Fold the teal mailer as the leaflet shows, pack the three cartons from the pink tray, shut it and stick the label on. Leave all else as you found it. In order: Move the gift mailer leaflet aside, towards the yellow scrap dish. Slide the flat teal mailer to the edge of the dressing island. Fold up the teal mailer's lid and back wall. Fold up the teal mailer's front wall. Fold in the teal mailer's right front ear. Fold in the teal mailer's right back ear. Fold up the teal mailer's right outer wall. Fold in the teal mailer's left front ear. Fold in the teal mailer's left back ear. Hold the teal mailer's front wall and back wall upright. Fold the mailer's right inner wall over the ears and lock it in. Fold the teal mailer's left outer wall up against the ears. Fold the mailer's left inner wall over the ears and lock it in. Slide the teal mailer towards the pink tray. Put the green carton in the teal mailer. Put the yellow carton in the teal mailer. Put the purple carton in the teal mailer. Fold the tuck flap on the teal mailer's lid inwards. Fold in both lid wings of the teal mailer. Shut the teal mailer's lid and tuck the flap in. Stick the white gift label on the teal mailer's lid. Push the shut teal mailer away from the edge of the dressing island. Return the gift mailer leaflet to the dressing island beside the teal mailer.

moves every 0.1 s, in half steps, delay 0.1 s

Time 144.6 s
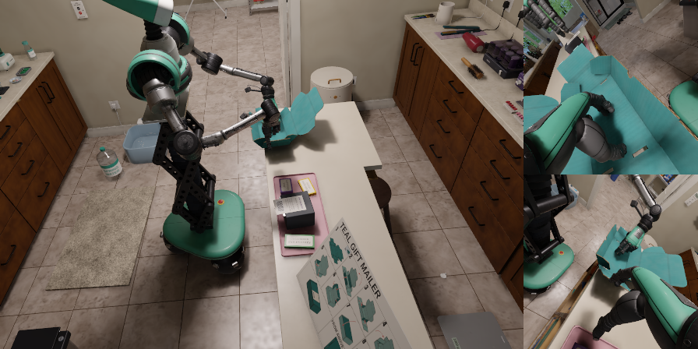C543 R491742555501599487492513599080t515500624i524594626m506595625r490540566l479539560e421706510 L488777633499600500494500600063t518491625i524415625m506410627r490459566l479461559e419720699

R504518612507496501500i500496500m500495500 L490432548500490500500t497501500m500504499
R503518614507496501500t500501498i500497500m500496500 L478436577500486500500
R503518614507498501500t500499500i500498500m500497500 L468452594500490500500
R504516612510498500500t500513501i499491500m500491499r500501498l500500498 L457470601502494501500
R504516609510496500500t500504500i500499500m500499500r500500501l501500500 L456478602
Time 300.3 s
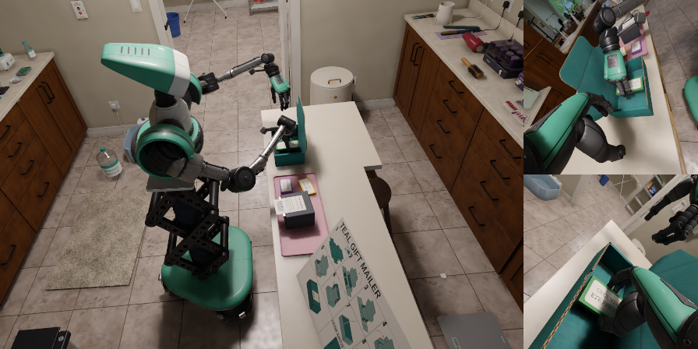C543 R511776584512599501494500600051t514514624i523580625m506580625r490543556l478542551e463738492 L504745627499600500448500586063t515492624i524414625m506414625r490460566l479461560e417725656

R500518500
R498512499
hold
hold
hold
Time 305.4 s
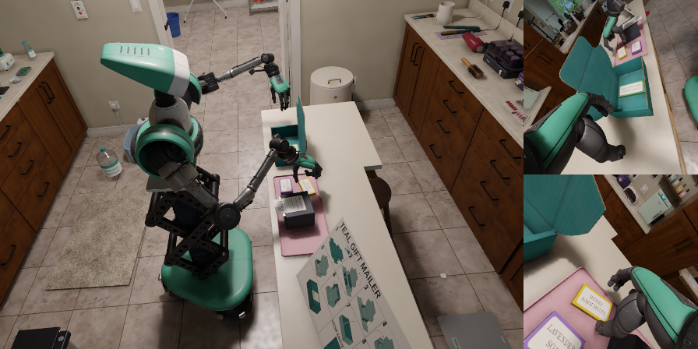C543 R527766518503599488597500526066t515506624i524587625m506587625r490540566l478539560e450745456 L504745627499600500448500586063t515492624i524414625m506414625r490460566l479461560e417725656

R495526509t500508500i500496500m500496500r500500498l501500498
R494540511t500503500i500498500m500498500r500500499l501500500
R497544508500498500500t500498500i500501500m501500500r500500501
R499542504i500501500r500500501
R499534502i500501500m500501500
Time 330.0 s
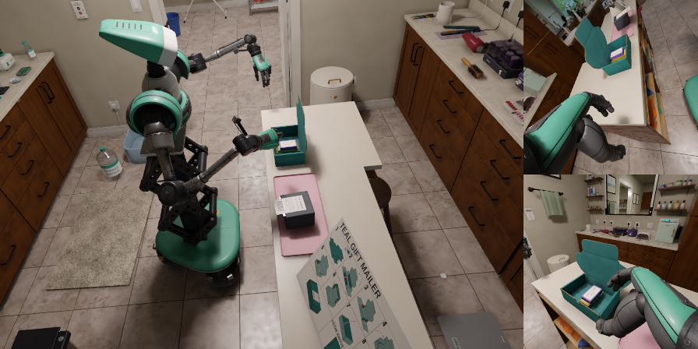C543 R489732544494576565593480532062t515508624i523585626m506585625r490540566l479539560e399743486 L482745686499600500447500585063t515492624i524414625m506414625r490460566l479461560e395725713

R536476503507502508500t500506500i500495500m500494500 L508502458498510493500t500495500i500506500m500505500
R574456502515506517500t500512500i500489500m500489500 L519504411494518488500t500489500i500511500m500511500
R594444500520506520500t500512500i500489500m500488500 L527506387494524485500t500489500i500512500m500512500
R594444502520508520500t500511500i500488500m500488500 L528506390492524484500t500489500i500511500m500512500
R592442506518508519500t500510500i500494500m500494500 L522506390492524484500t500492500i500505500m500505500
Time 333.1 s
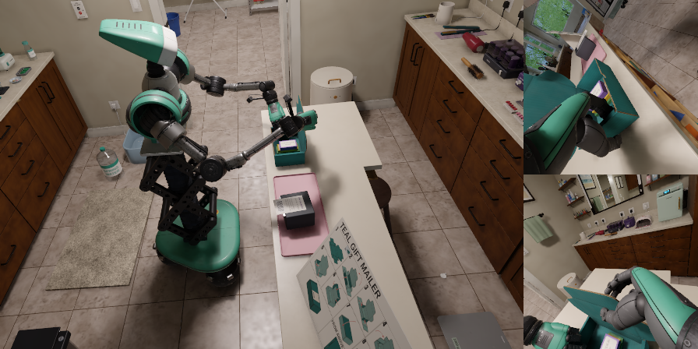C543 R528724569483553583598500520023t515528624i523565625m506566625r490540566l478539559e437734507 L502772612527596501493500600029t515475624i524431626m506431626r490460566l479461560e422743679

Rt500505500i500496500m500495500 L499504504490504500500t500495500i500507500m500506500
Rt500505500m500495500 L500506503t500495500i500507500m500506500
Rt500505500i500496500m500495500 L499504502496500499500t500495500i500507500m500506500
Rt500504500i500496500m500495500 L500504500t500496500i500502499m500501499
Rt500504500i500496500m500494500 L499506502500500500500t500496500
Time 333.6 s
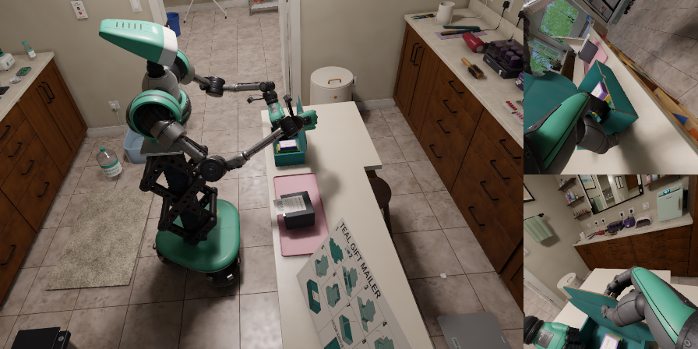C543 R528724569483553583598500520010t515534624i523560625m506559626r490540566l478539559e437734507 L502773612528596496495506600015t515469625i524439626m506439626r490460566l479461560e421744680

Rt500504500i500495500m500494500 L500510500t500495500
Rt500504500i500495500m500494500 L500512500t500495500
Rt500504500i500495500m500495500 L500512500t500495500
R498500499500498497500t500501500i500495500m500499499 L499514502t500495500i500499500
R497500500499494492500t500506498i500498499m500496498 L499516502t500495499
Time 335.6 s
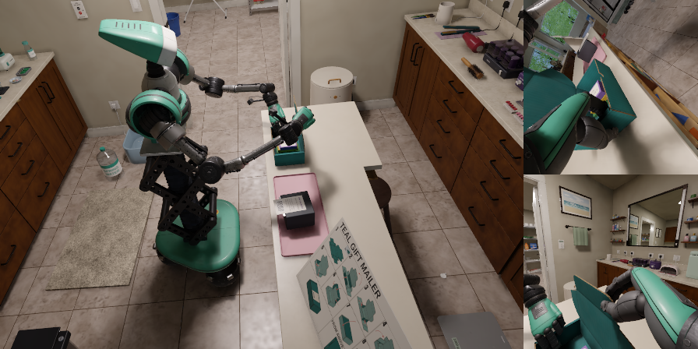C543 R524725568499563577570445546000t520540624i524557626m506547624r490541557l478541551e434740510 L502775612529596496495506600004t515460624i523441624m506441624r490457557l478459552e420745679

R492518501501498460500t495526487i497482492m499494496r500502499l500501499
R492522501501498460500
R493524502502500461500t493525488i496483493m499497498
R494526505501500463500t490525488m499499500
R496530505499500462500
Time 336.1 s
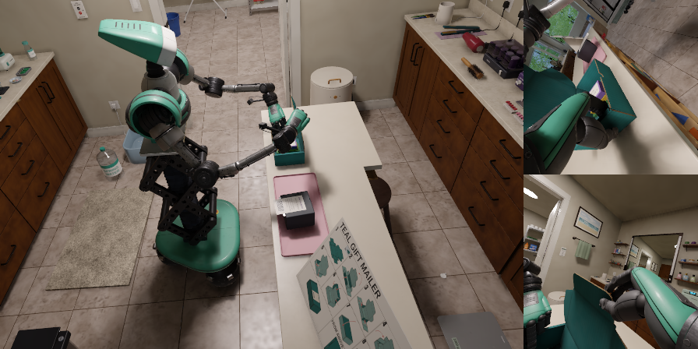C543 R522726568519558579549425544000t523544623i525560627m506546622r490543556l478542550e427748513 L502775612529596496495506600004t515460623i523441624m506441624r490457556l478458551e420745679

R498534506499498462500t488521489i495479492
R499536507499498462500t487518490i496479492
R501536506499498462500t495518491i497477492m499492495
R502540507499500462500
R505540506500500464500
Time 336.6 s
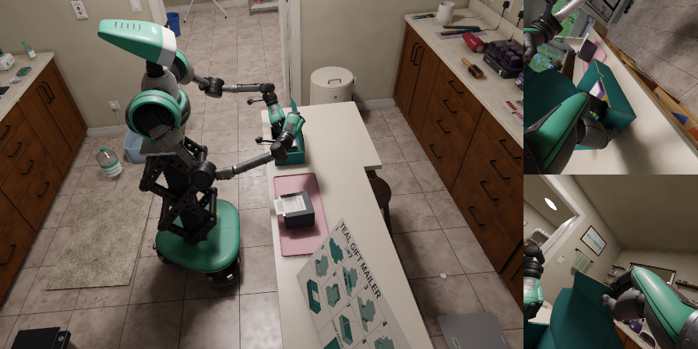C543 R521729567540544580516410541000t526549621i525564628m507548624r490543556l478542550e423754520 L502775612529596496495506600004t515460623i523441624m506441624r490457556l478458551e420745679

R505536509497500478500
hold
hold
hold
hold
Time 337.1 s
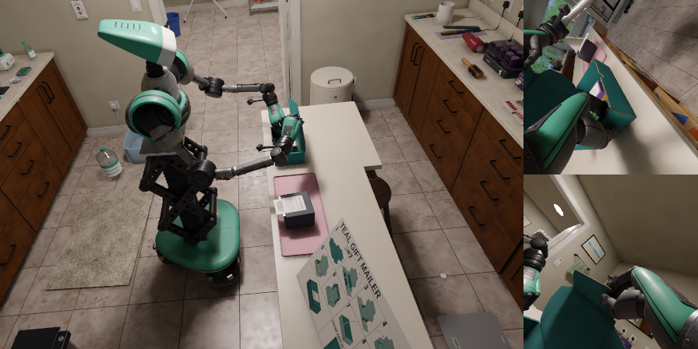C543 R521729567544540580508409541000t527549621i526563627m508549624r490543556l478542550e422755522 L502775612529596496495506600004t515460623i523441624m506441624r490457556l478458551e420745679

R503528510t492513493i495479493m497491495
R500532510t491511495i495480494m498492496
R497532510496498505500t491510496i496481494m499493496
R495528509t493510496i497483495
R495528509t492509496i498484494
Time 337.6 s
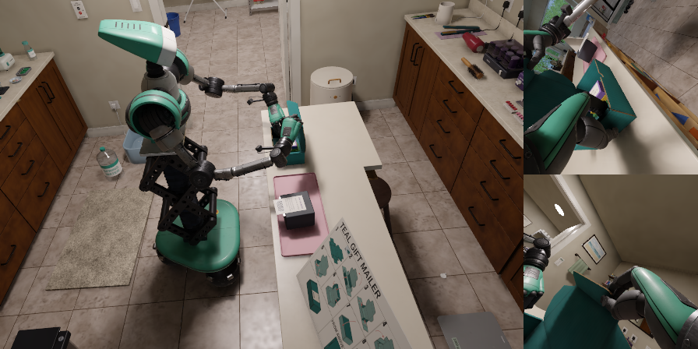C543 R519732567544541580508409542000t525546622i524561627m506553626r490543556l478542550e421756522 L502775612529596496495506600004t515460623i523441624m506441624r490457556l478458551e420745679

R497526510
R500522510i498487495m499489495
Rt494512495i498489496
Ri498491497m499489495
hold
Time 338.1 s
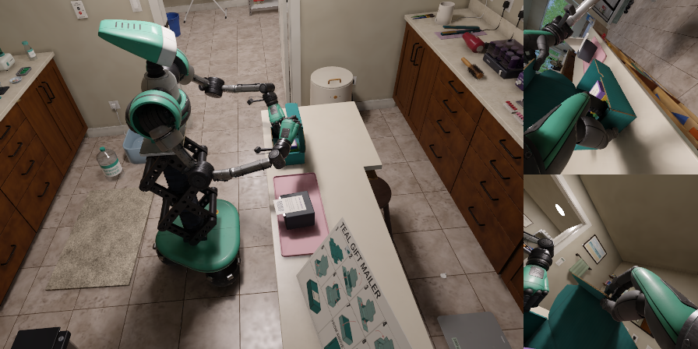C543 R519733568544541580508409542000t523543623i525559626m505554626r490543556l478542550e420756522 L502775612529596496495506600004t515460623i523441624m506441624r490457556l478458551e420745679

hold
R504520505497498500500t496512495
R504524505497498498500
R504526508498500496500m500489495
R504526508498500496500t497511495i498491497
R504528508497500498500
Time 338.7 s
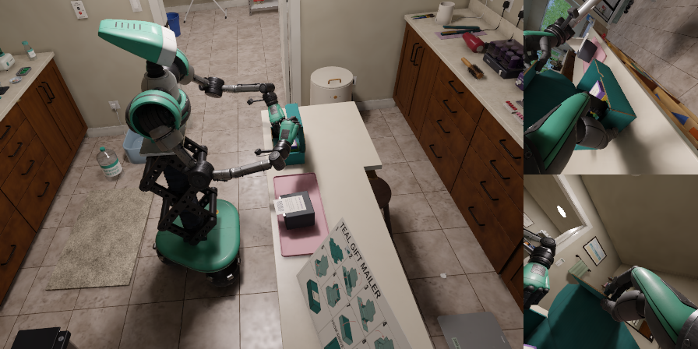C543 R519734568546538580503409541000t523543623i525559626m506556626r490543556l478542550e419757524 L502775612529596496495506600004t515460623i523441624m506441624r490457556l478458551e420745679

R504528508497498498500
hold
R505520506
Rt499512496i498492498 Lt504476489m500510496
hold
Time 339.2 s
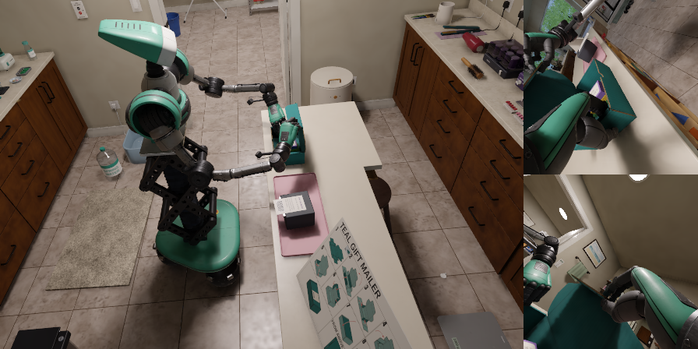C543 R518736568547536581500409541002t522542623i524559627m506558627r490543556l478542550e419757525 L502775612529596496495506600004t515460624i523441624m506441624r490457556l478458551e420745679

hold
L503502500500500500500
Rt500512495
hold
hold
L503502500
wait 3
R499500507496500502500t500509497i499495498m500489495 Lt502483493i499508497m499507497
R495486506496500499500t500503499i500498500m500497499 Lt501495498i500502499m500502499
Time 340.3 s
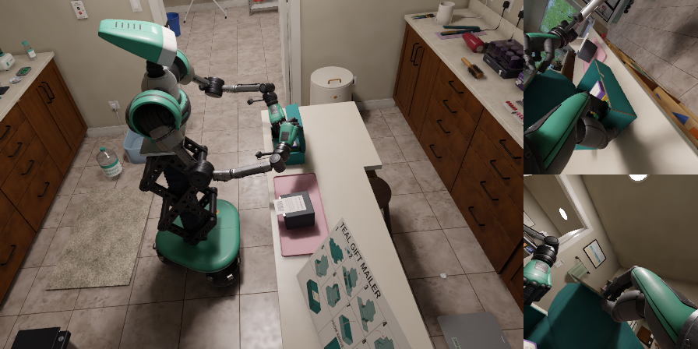C543 R518735568548536580500409541000t523543623i524559627m506556627r490543556l478542550e419757525 L502775612529596496495506600004t515460624i523441625m506441624r490457556l478458551e420745679

R494484505497500508500t500499500i500501500m500501500 Lt500501500i500499500m500499500
R496488505496500518500t500498500i500502500m500504501 Lt500501500i500498500m500498500
R498490503496498525500t499497500i500502500m500505501 Lt500501500i500498500m500498500
R499490502498500526500t500497500i500502500m500505500 Lt500502500i500497500m500497500
R500490500499500527500t498493500i499506499m500507499r500499502l500499501 L499500502t500509500i500494501m500494501r500501502l500501501
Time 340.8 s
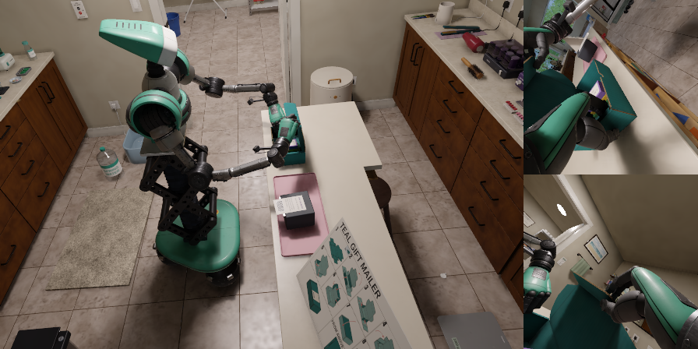C543 R517732568540545579515411543008t522539623i524563627m506561627r490543556l478542550e419757521 L502775612529596496495506600011t516463624i523438625m506437624r490457556l478458551e420745679

R500490500499500527500t496486501i500512499m500510499r500498504l500499503 L496492502499500502500t500514500i500490501m500490501r500502504l500502504
R502488501498500526500t495487501i500512498m500508499r500497505l501498506 L498454503489504501500i500493500m500493501r500503505l501503504
R502488501498500526500t495490501i500507498r500499506l500499504 L497414510480508500500t499507500i500497500m500497500r500501506l501501505
R503490500499500524500i500499499 L489404534478508498500
R503490500499500524500t498498500i500496500r500501503l500500502 L479418560480504500500r500500504l500500503
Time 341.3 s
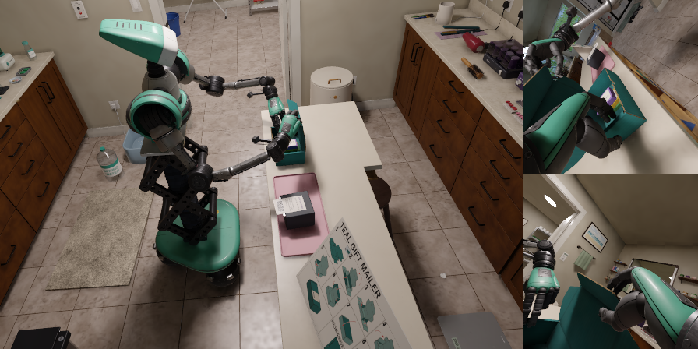C543 R517730568529554579535417544032t516525624i523573625m506570626r490541563l478540556e420754516 L501759616528594483499518598031t515476624i523430625m506430625r490459563l479461557e420742683

R504490501499500524500r500500502 L478436571482496504500
R506490502499500524500t499499500r500500502 L483450568484490508500r500500502l500500502
R510490500498500529500l501500502 L497466546485482513500r500500502
R511484493497500533500r500499501 L510480523484474518500
R507462465498500532500r500499501 L518486509484470521500
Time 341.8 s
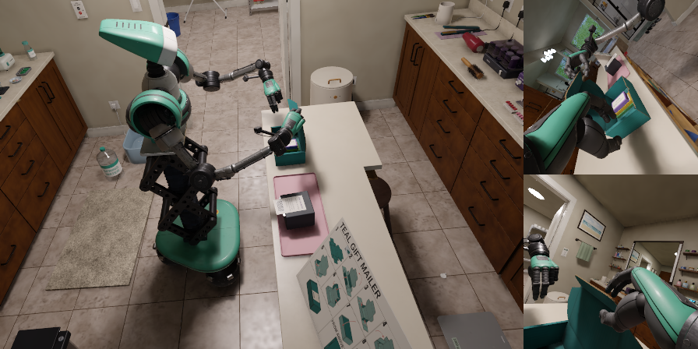C543 R519727568515561578553428546032t515524624i523570625m506570626r490541565l479540559e425749512 L499749628524593473486530594032t515477624i523430625m506430625r490460566l478461559e415741690

R504442437499500527500l500499501 L519488505484470521500
R507442429498504529500 L519484505484470518500
R511456440498508532500 L518486504484470518500
R513482457498516532500 L516486505484470518500
R512508471498522529500 L518488506484470518500
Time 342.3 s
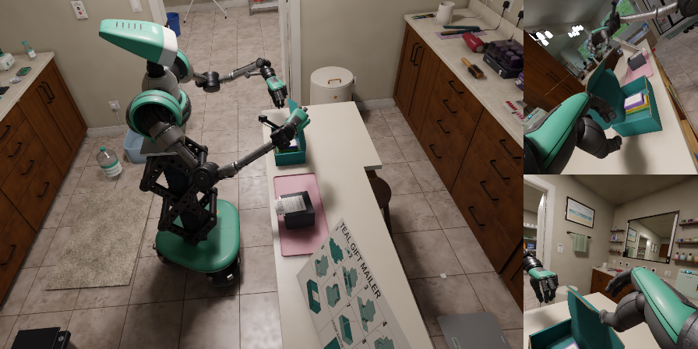C543 R521717553503564577575448541032t515524624i523570625m506570626r490540566l478539560e430739503 L504745629515592464453539579032t515477624i523430625m506430625r490460566l478461559e414742690

R512524479498526526500 L518488506484470518500
R509528482498526526500 L518488504485470519500
R509528482498528526500 L518486504484472518500
R509528482498528526500 L518486504484472518500
R509528482498528526500e483494476 L518488506484470518500
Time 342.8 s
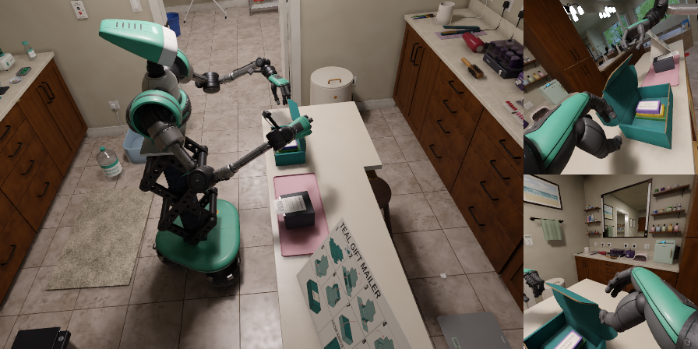C543 R523723548505566575591466523032t515524624i523570625m506570626r490540566l478539560e425739498 L508742629511589455430539561032t515477624i523430625m506430625r490460566l478461559e414743689

R509530482498528526500 L516488505484470518500
R509528482498528526500 L516486505484470518500
R509528482498528526500 L516486505485470519500
R509528482498528526500 L518486506485470519500
R508526483499526524500 L518488504484470518500
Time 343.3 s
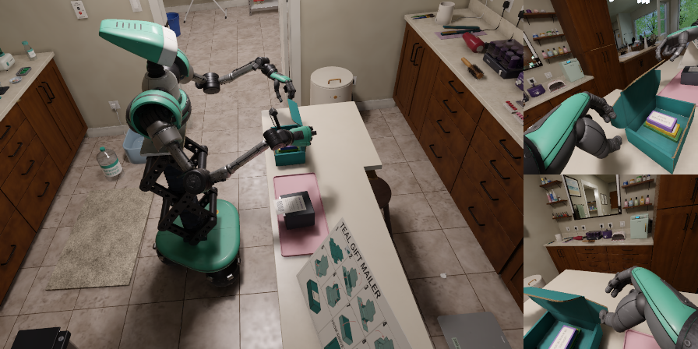C543 R526731543508569572599489499032t515524624i523570625m506570626r490540566l478539560e423738493 L512739630509583446411532534032t515477624i523430625m506430625r490460566l478461559e415743688

R506518489498516516500 L518488504484470518500
L516488505484470518500
L516486505484470518500
R500498500500500500500 L516488505485470519500
L516488505485472519500
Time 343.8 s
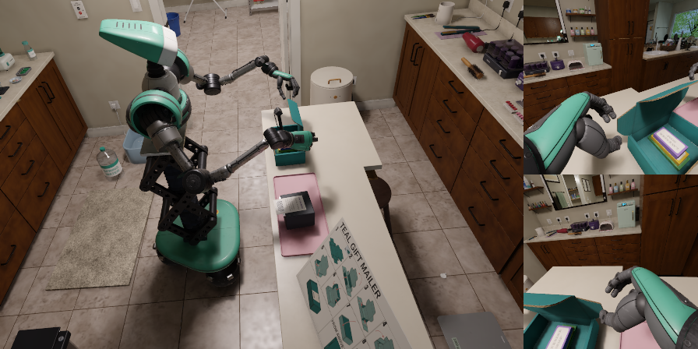C543 R527733542508570571600496492032t515524624i523570625m506570626r490540566l478539560e423737493 L517735631512576436402517502032t515477624i523430625m506430625r490460566l478461559e416744686

L515488504484472518500
L515486504484470518500
L515488504486472517500
L510492503491482511500
hold
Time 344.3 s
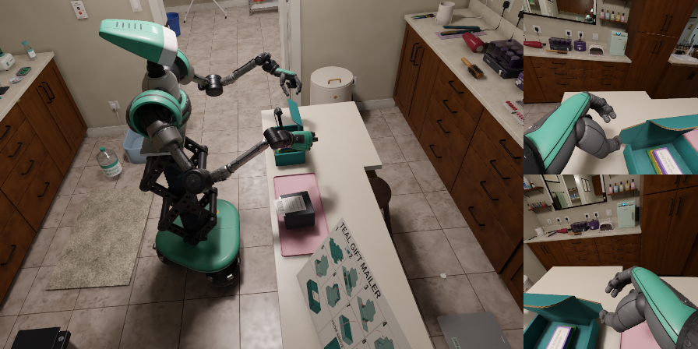C543 R527733542508570571600496492032t515524624i523570625m506570626r490540566l478539560e423737493 L521733632516570431402504481032t515477624i523430625m506430625r490460566l478461559e419744683

hold
L498500499500500500500
hold
L500500500
hold
R499500502
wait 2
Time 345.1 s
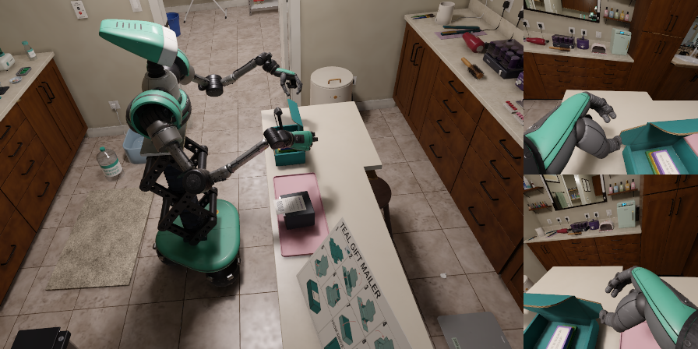C543 R527733542508570571600496492032t515524624i523570625m506570626r490540566l478539560e423737493 L521733632517570431402503480032t515477624i523430625m506430625r490460566l478461559e419744683

hold
R500520523501500498500 L498520480501496498500
R503540545500500497500 L499542462500492497500
R507552556 L504554450500492497500
R508546549501500498500 L511546453
R504532534 L509530469
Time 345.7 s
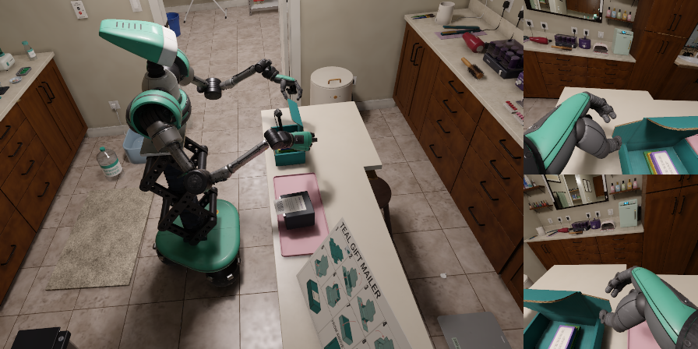C543 R528742552509570571600495492032t515524624i523570625m506571626r490540566l478539560e423741498 L522742623521570431403505476032t515477624i523430625m506430625r490460566l478461559e417748678

hold
hold
hold
hold
hold
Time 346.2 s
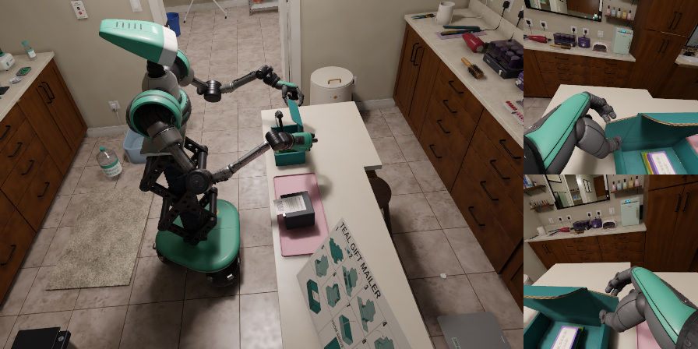C543 R528744553509570571600495492032t515524624i523570625m506571626r490540566l478539560e423742498 L522743622521570431403505476032t515477624i523430625m506430625r490460566l478461559e417749677

hold
R501500498
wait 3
Rt500505500i500496500m500494499 Lt500496500i501505500m500504500
hold
Lt500496500i500505500m500504500
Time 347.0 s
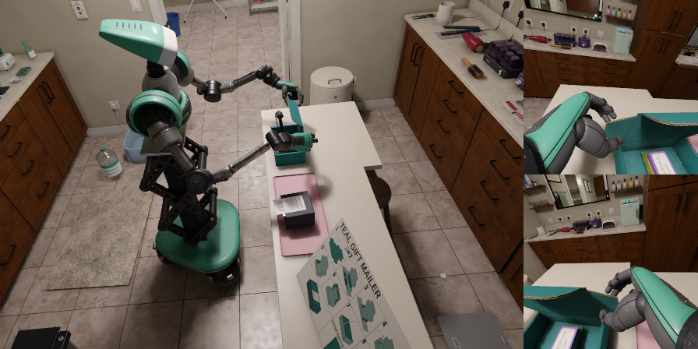C543 R528744553509570571600495492023t515528624i523567625m506565625r490540566l478539560e423742498 L522743622521570431403505476024t515474624i524434625m506433625r490460566l478461559e417749677

Rt500504500i500496500m500495500 Lt500497500i500505500m500504500
Rt500504500 Lt500497500i500505500m500504500
Ri500496500m500496500 Lt500497500i500505500m500504500
Rt499504500i500496500m500495500 Lt500496500i500505500m500504500
Rt499504500i500496500 Li500505500m500504500
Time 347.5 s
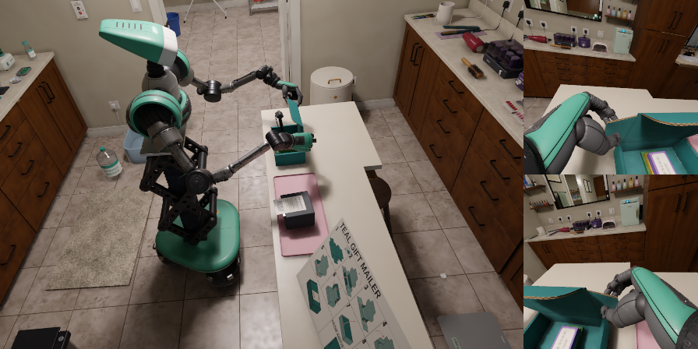C543 R528744553509570571600495492014t515532624i523562625m506560625r490540566l478539560e423742498 L522743622521570431403505476015t515470624i524441626m506438625r490460566l478461559e417749677

Rt500504500i500496500m500495500 Lt500496500i500505500m500504500
Rt500504500i500496500m500495500 Lt500496500i500506500m500504500
Rt500504500i500496500m500495500 Lt500496500i500506499m500504500
Rt500504500i500496500m500495500 Lt500496500i500505499m500504500
Ri500496500m500500499 Lt500496500i499500499m500504500
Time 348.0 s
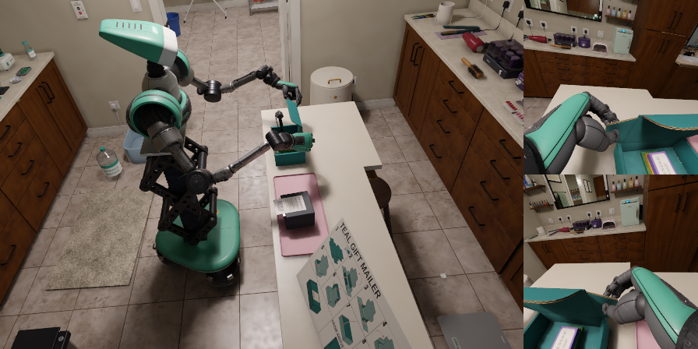C543 R528744553509570571600495492003t515537625i523556625m506554626r490540566l478539560e423742498 L522743622521570431403505476002t515464624i524448625m506445625r490460566l478461559e417749677

Rt500499500i500495500m500500499 Lt500496500i499499500m500504500
Ri500495500 Lt500498500i499501500m500501500
Rt500506498i500499499m500495499r500500499 Lt501494498i499505499m499503498r500500498l501500499
Rt501513496i499497498m500493498r500500497l501501498 Lt501488495i499507497m499505496r500500497l501500497
Rt502517494i499496497m499492496 Lt501487494i498507497m499506496
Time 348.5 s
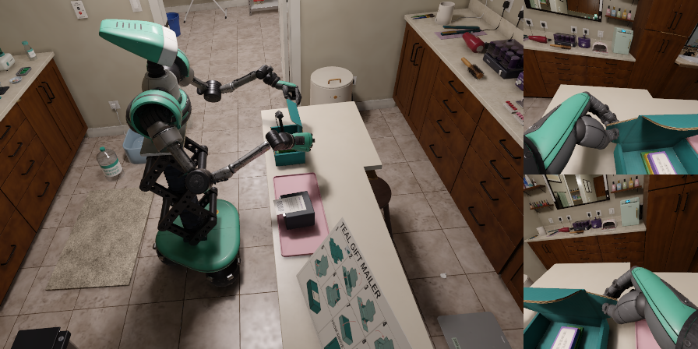C543 R528744553509570571600495492000t515539624i523553625m507554626r490540564l479539558e423742498 L522743622521570431403505476000t515462624i524449625m506447624r490460564l479461557e417749677

Rt501515495m499492496r500500497l501501497 Lt501487495i498507497m500506497r500500497
Ri499495498r500500497 Li498507498r500500497l500500498
Rr500500497l500500498 Ll501500498
Rr500500497l500500498 Lr500500497l501499498
R496500499500508500500 L496500499500494500500r500500497l500499498
R488500499500520500500m499491496r500501497l500501498 L490500497500480500500
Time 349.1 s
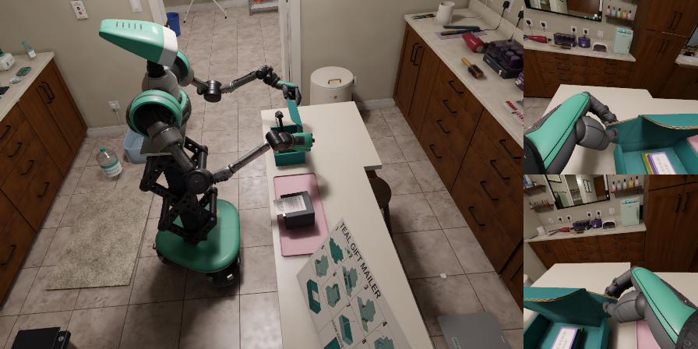C543 R528744553510570571599495491000t515540624i524553625m506554626r490540560l479540555e422742498 L522743622522570432403505474000t515462624i523449625m506447624r491460560l479460554e417749677

R483500499502532501500 L484502495499468502500r499499497l500500498
R482500501502536501500r500501498l500501498 L482502494499464502500
R482500504503536500500 L483502492500466500500l500499498
R484502505503536500500t502513495i499496498r499501498l500501498 L486502492498466499500
R484502508502536501500 L485502491497464500500t502487496m499507497r500499499
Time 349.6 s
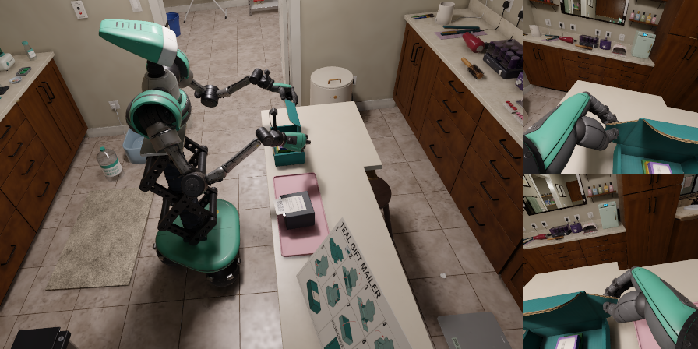C543 R525744553531569566592495461000t514540624i524552624m506555626r490541557l478541552e415748500 L519743621541569440415505447000t514461623i523450625m507446625r490459557l478459551e412755670

R484502511502534501500t503513495i499497499m500489494r500501499 L484502488497464500500
R484502511502534501500 L485502486499466502500e500510467
R485502513503536502500t504513496r500502500 L488502483499466502500t504488496m499509495r500498499e509500479
R485500516504536501500 L489502481500466500500e515494487
R488500519503534500500 L489502481498466499500e521490486
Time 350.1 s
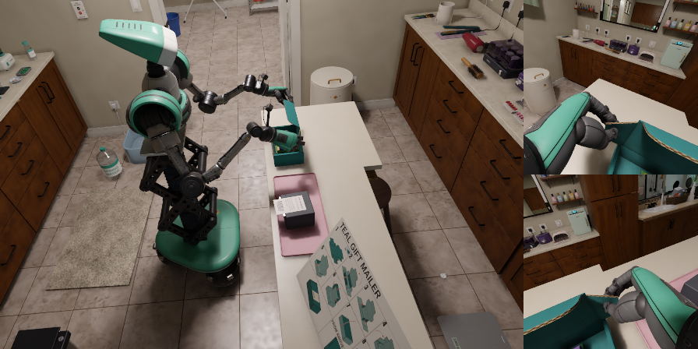C543 R522744554549568555577496436000t514541624i523552625m507555626r490543556l478542551e413754508 L516743620556568453434503425000t514461624i523450625m506445625r490457556l478459551e412757663

R488502519502534501500 L490502480497466500500e527488485
R488502521502534501500 L492502481499466502500e532484482
R488502521503536502500 L493502479499466502500e532486472
R491502521503536502500 L493502479499466502500e528490458
R492502519502528501500 L494502478499472502500
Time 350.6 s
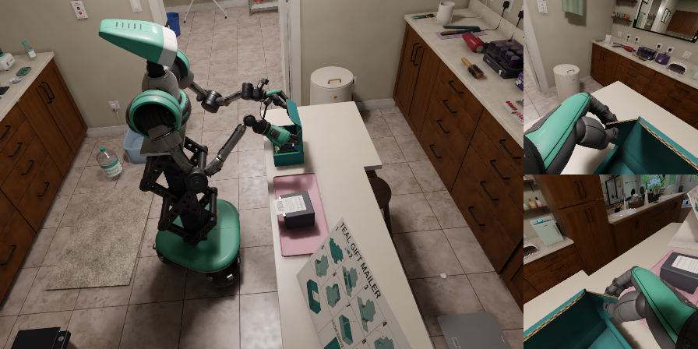C543 R519744557564567538553498415000t515541624i524553625m507554626r490543556l478542551e415758521 L514743617569567472460502408000t515461624i523449626m506446625r490457556l478459551e419754658

R493502522500514500500 L497502478499484502500
R494502524 L498502476
R496502525500500503500i498494497 L500502477t502488496i498509497m500506498
R496504522500500500500 L499504479501502498500
R493506522501498493500e490502497 L496506479502502491500
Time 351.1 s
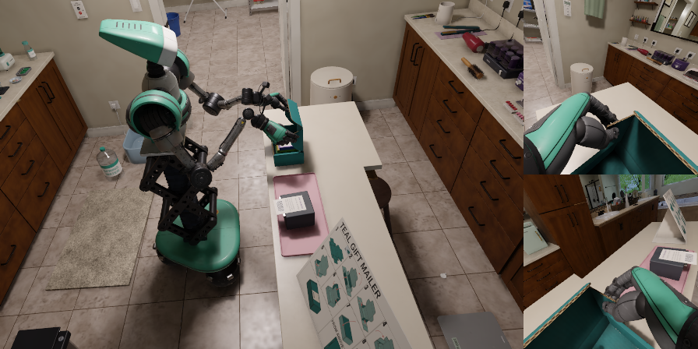C543 R518744561568567531543498410000t517540624i523555625m507552625r490543556l478542551e416759526 L513743613571567479470502404000t516461624i524447626m506448624r490457556l478459551e420753652

R491508518502498491500 L495508481502502491500
R495506514501496496500t499513495i499491497 L497506488501502496500t500487495i497511495m500502499
hold
hold
Rt498513495i499493498m499492496 L502502494t498487495m500500499
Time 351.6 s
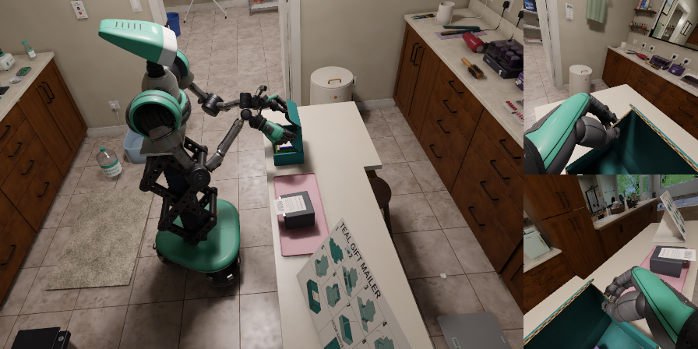C543 R517745562571563531543496410000t517540624i524556625m507552625r490543556l478542551e414759525 L512744611575563480471504404000t518462624i524446626m506450624r490457556l478459551e419754652

R493508509501498493500 L493506492501504493500
R478518508502498478500 L480516490503504477500
R467526507503498467500 L470524487504506465500
R467530507504498462500 L469528488504506462500t497488496m500501501
R471532508502496471500 L473528489502504471500e467514533
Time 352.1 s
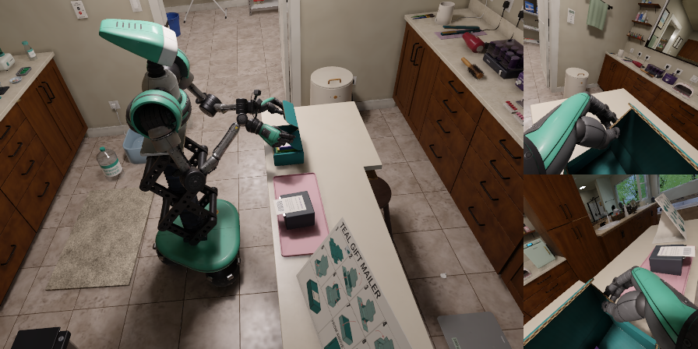C543 R512747562581549531540490409000t517540624i524556626m507552625r490543556l478542551e403762520 L508746610585550480472510405000t517461624i524445627m506449623r490457556l478459551e411758658

R474532508501496486500 L475530490501504486500
R478534506e472500481 L478532493501504496500
R479536504t497512495 L481534492
R481540505 L483536492
R485540506 L488536493
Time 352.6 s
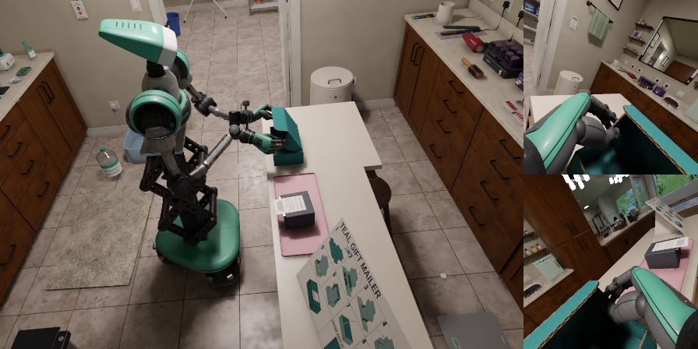C543 R506754562586539531539486409000t517540624i524557626m507553625r490543556l478542551e394763516 L501753609590540480473513405000t516462624i524445627m506449625r490457556l478459551e405760661

R491536505 L492532494
R495528506 L498524493
R501520506 L501516493
hold
hold
